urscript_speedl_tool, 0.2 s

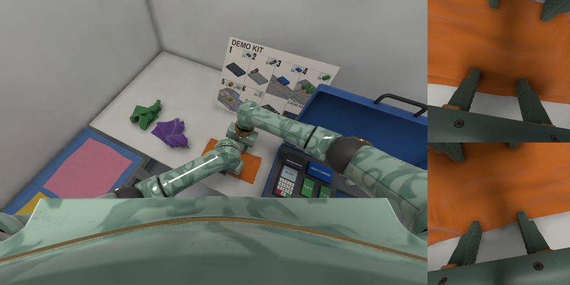R 101 656 306, -7 99 -15, -89 0 45, 50. L 53 655 221, 7 99 15, 89 1 -46, 52. Base. Head 0 63. Camera 671, 0 89 45, 100 0 0

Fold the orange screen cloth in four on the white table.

speedl(in_tool([0.001, 0.000, -0.010, 0.00, 0.00, 0.00]), a=5) # right
rq_move(139) # right
speedl(in_tool([0.001, -0.001, -0.013, 0.00, 0.00, 0.00]), a=5) # left
rq_move(135) # left
set_base([0.000, 0.000, 0.00])
set_head([0.00, 0.00])
